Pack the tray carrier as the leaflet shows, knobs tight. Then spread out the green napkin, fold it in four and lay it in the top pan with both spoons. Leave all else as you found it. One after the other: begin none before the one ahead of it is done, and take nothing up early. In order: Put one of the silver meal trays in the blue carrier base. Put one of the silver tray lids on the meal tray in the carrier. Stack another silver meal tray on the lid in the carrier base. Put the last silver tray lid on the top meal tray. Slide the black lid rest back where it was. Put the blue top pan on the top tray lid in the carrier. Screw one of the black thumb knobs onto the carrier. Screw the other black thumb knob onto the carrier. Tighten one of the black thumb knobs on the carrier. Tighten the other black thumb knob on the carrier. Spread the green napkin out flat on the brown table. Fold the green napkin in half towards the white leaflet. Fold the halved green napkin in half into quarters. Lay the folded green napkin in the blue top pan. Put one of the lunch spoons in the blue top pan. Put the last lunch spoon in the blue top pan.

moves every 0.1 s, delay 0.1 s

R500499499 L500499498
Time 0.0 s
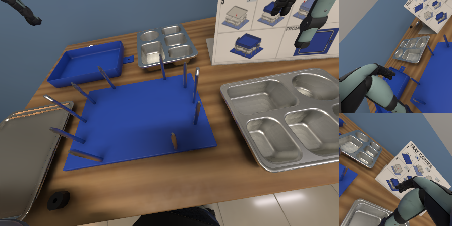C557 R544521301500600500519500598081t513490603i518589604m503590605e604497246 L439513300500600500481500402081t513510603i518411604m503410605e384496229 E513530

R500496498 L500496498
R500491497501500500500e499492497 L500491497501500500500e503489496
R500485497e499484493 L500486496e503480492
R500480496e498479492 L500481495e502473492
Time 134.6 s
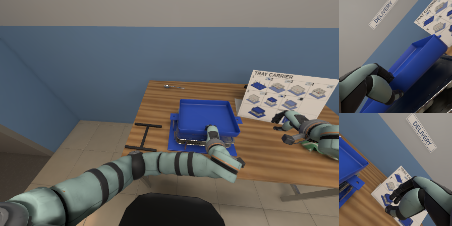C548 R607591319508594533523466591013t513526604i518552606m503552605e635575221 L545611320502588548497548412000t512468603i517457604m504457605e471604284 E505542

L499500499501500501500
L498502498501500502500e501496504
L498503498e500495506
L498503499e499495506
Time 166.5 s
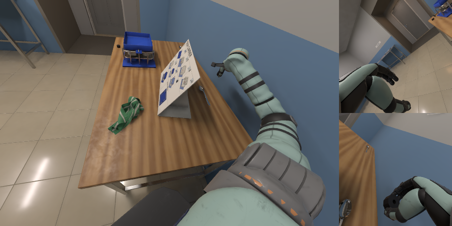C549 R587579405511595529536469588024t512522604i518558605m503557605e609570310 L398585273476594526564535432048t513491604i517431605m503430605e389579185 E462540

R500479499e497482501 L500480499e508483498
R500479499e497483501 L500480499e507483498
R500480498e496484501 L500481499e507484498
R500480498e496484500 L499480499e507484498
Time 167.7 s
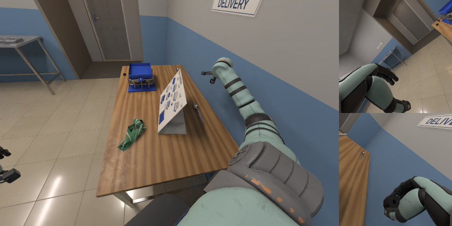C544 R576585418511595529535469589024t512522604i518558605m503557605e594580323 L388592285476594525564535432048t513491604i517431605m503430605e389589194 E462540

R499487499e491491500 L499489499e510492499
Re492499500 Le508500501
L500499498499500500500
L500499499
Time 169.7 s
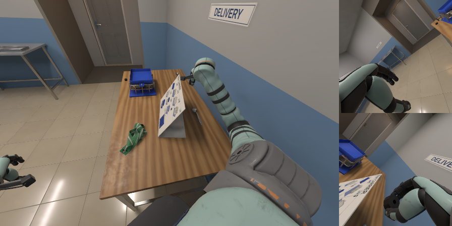C543 R533575396499593537501463593024t511522604i518558605m503558605e581591326 L385602287477594525565534432048t513491604i517431605m503430605e393596192 E462540

R461501476503482501500
R461501476503482501500
R462501476503482500500
R462500476503482500500
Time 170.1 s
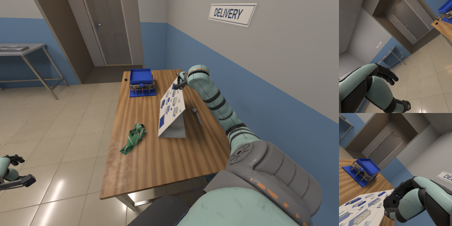C543 R516576386488591540477458588023t512522604i518558605m503557605e579594326 L385602287477594525565534432048t513491604i517431605m503430605e393596192 E462540

R462500476503482501500
R464500477503483501500
R467500479502484501500
R474500484501488501500
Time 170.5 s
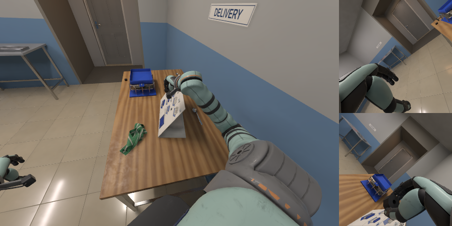C543 R500577376478589540457454578023t512522604i518558605m503557605e575595326 L385602287477594525565534432048t513491604i517431605m503430605e393596192 E462540

R484500490501492501500
R492499494
R498499497500498500500
hold
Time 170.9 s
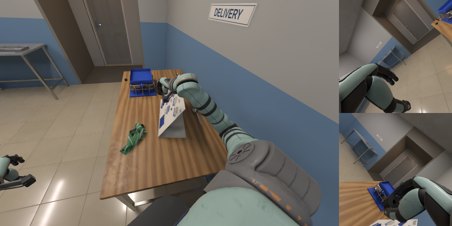C543 R495577374474589539451453574023t512522604i518558605m503557605e574596327 L386602287477594525565534432048t513491604i517431605m503430605e393596192 E462540

R501498499
hold
B500505495
B501515483
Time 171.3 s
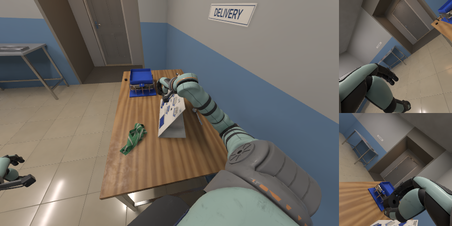C543 R495577374474589539451454574023t512522604i518558605m503557605e573596326 L385602286477594525565534432048t513491604i517431605m503430605e392596191 E462540

B502528468
B503540455
B504550445
B506557438
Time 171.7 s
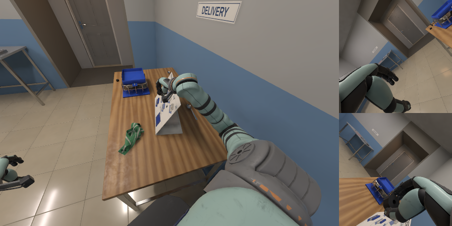C543 R494577373474589539451454574023t512522604i518558605m503557605e572596327 L384602286477594525565534432048t513491604i517431605m503430605e392596191 E462540

Rt503519494i499487497 B506561433
B506560432
B506557436
B505551443
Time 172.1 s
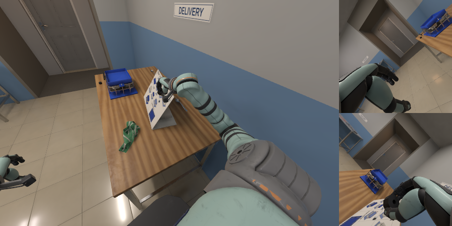C543 R495577374474589539451453574023t513522604i517558605m503557605e574596328 L385602287477594525565534432048t513491604i517431605m503430605e393596193 E462540

B504542453
B503531465
B501518480
B500507493
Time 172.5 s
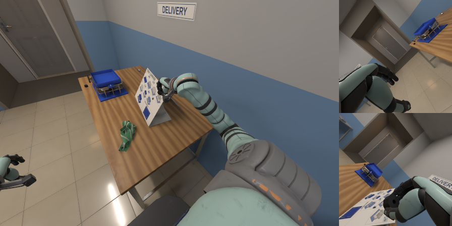C543 R496577374475589539451454574023t513522604i517559605m503557605e576596328 L386603287477594525565534432048t513491604i517431605m503430605e395596194 E462540

B500503495
B500506489
B500512482
B500517475
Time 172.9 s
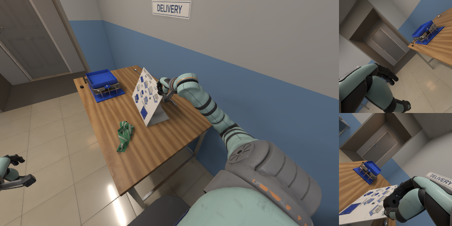C543 R495577373474589538451454574023t513522604i517559605m503557605e572596325 L385602286476594525565534432048t513491604i517431605m503430605e391596191 E462540

B500521468
B501525462
B501530456
B502533450
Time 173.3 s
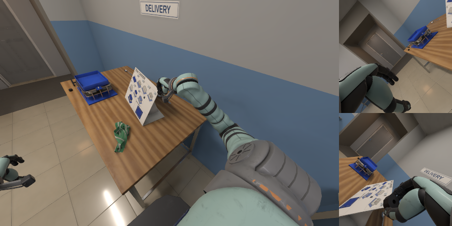C543 R495577374474589539451454574023t513522604i517559605m503557605e574596327 L385602287477594525565534432048t513491604i517431605m503430605e393596192 E462540

B502536445
B502539440
B502542436
Rt501519494m501494498 B503545432
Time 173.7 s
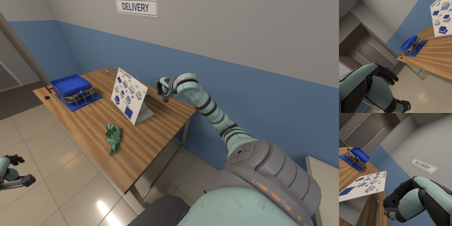C543 R495577374474589539451454574023t513522604i517559605m503557605e573596327 L385602287477594525565534432048t513491604i517431605m503430605e392596192 E462540

B503548428
B503550424
B504551421
B504552420
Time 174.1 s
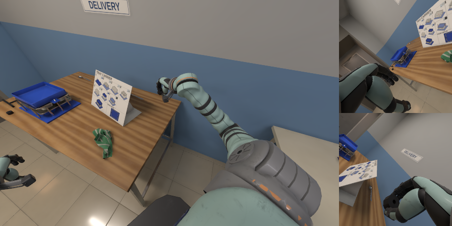C543 R495577374474589539451453574023t512522604i517558605m503557605e573596327 L385602287477594525565534432048t513491604i517431605m503430605e392596193 E462540

B504553419
B504554418
B504555417
B504554418
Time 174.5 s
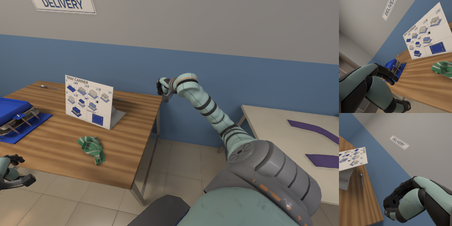C543 R495577374474589539451454574023t512522604i517558605m503557605e573596327 L385602287477594525565534432048t513491604i517431605m503430605e393596192 E462540

B504554418
B504553419
B504552421
B504549425
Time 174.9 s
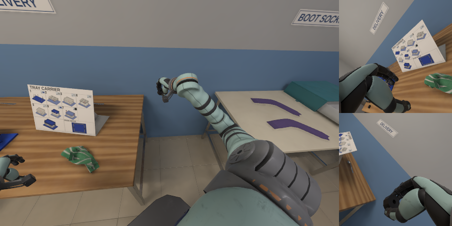C543 R495577374474589539451454574023t512522604i517558605m503557605e574596327 L385602287477594525565534432048t513491604i517431605m503430605e393596193 E462540

B503547428
B503545431
B503543435
B502540439
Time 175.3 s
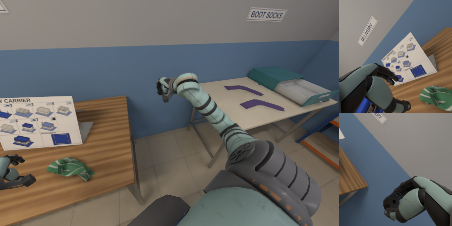C543 R495577374474589539451453574023t512522604i517558605m503557605e574596327 L385602287477594525565534432048t513491604i517431605m503430605e393596193 E462540

B502537444
B502533449
B501529455
Rt503519494 B501526461
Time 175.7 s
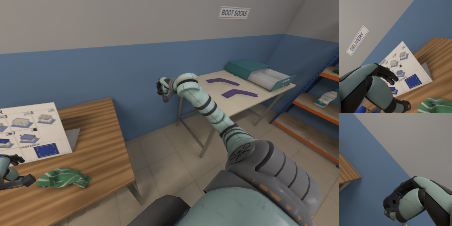C543 R495577374474589539451454574023t512522604i517558605m503557605e574596327 L386602287477594525565534432048t513491604i517431605m503430605e394596193 E462540

B501522467
B500517474
B500513481
B500509487
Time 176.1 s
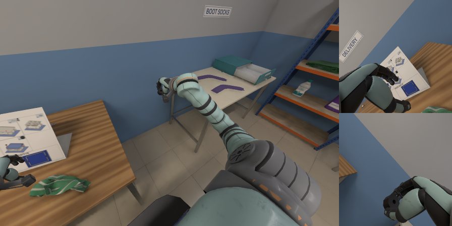C543 R495577374474589539451454574023t512522604i517558605m503557605e574596327 L386602287477594525565534432048t513491604i517431605m503430605e393596193 E462540

B500504494
B500502499
B500505501
B500511501
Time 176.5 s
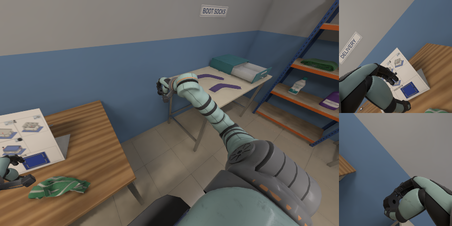C543 R495577374474589539451454574023t512522604i517558605m503557605e573596326 L385602286477594525565534432048t513491604i517431605m503430605e392596191 E462540

B501517501
B501523501
B500528502
B500532502
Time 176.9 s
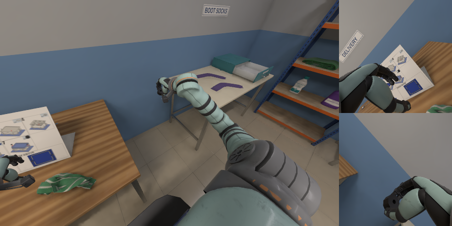C543 R495577373474589539451454574023t512522604i517558605m503557605e573596326 L385602286477594525565534432048t513491604i517431605m503430605e393596191 E462540

B501537502
B501542502
B501546503
B501550504
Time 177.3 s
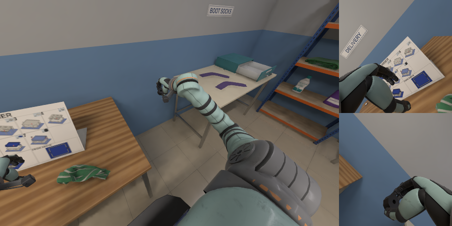C543 R495577374474589539451454574023t512522604i517558605m503557605e575596328 L385602286477594525565534432048t513491604i517431605m503430605e394596193 E462540

B501554504
B501557503
B501561503
B501564504
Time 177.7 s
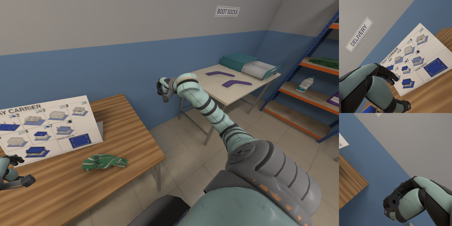C543 R495577374474589539451454574023t512522604i517558605m503557605e573596326 L385602286477594525565534432048t513491604i517431605m503430605e392596192 E462540

B501566505
B501568505
B502570504
B502571504
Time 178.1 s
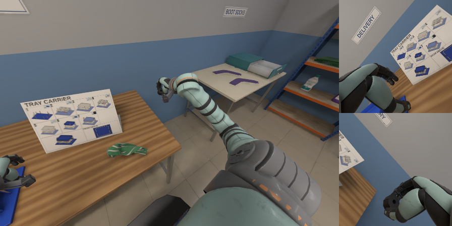C543 R495577374474589539451454574023t512522604i517558605m503557605e574596327 L385602287477594525565534432048t513491604i517431605m503430605e393596192 E462540

B501572504
B501573505
B501573505
B501572505
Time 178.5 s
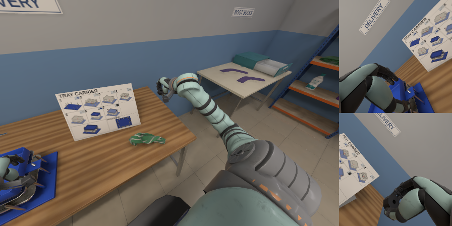C543 R495577374474589539451454574023t512522604i517558605m503557605e577596329 L386602287477594525565534432048t513491604i517431605m503430605e396596195 E462540

B501572504
B502570504
B502569504
B501567505
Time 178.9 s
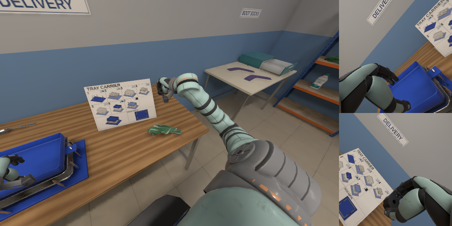C543 R495577374474589539451454574023t512522604i517558605m503557605e577596329 L386602287477594525565534432048t513491604i517431605m503430605e396596195 E462540

B501565504
B501563504
B501560504
B501556504
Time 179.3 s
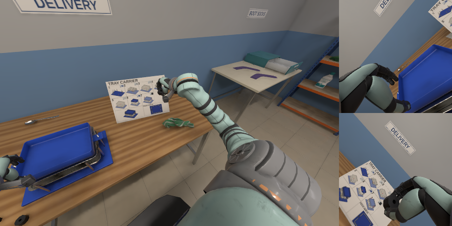C543 R495577374475589539451454574023t512522604i517558605m503557605e574596327 L386602287477594525565534432048t513491604i517431605m503430605e393596192 E462540

B501552503
B501548503
B501544503
B501540502
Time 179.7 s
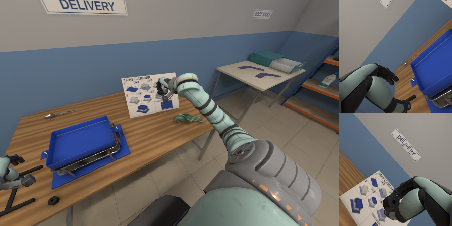C543 R495577374475589539451454574023t512522604i517558605m503557605e574596327 L386602287477594525565534432048t513491604i517431605m503430605e393596192 E462540

B500535502
B500530502
B501525502
B501520501
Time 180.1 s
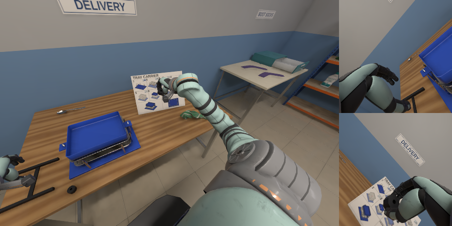C543 R495577374475589539451453574023t512522604i517558605m503557605e575596328 L386602287477594525565534432048t513491604i517431605m503430605e393596193 E462540

B500514501
B500509500
hold
hold
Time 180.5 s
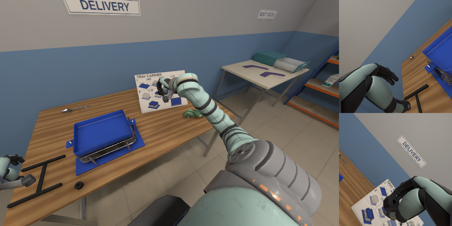C543 R495577374475589539451454574023t512522604i517558605m503557605e575596327 L386602287477594525565534432048t513491604i517431605m503430605e394596193 E462540

hold
hold
hold
hold
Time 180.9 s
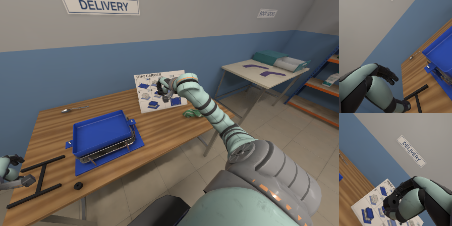C543 R495577374474589539451454574023t512522604i517558605m503557605e574596327 L385602287477594525565534432048t513491604i517431605m503430605e393596192 E462540

hold
hold
hold
Rt504519494 E502500
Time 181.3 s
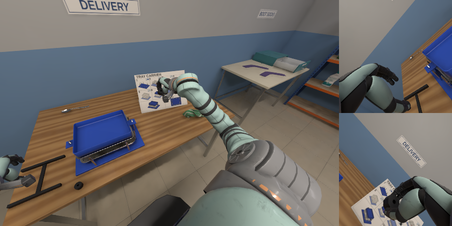C543 R495577374474589539451454574023t512522604i517558605m503557605e574596327 L386602287477594525565534432048t513491604i517431605m503430605e393596192 E462540

E516501
E544504
E578507
E605510
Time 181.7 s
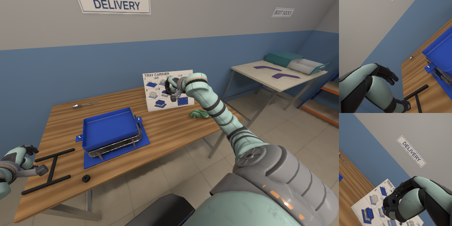C544 R517577374481589542463454581023t514522604i517559605m504557605e588595315 L396602304481594528553534423048t513491604i517431605m503430605e388596210 E471541

E618511
E613511
E590509
E556506
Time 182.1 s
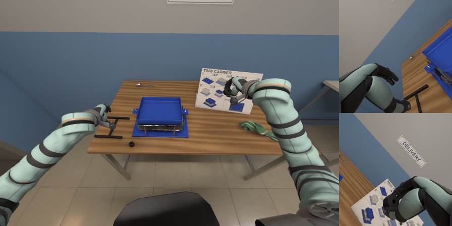C547 R582576351503589546505454588023t514522604i517559605m504557605e618594267 L442601347496594534511534407048t513491604i517431605m503430605e392595266 E499543

Rt501519494
hold
hold
hold
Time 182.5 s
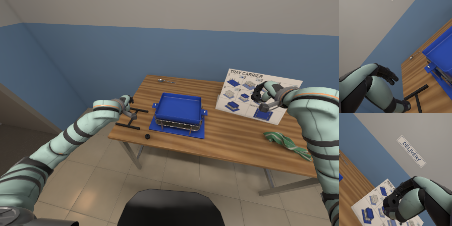C548 R593576344507589546513454588023t513522604i517559605m504557605e620594256 L453601352500594534503534406048t513491604i517431605m503430605e396595277 E504544

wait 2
L502503498498501500500
L505508496496503500500
L510517494493505501500
L515525492489507502500
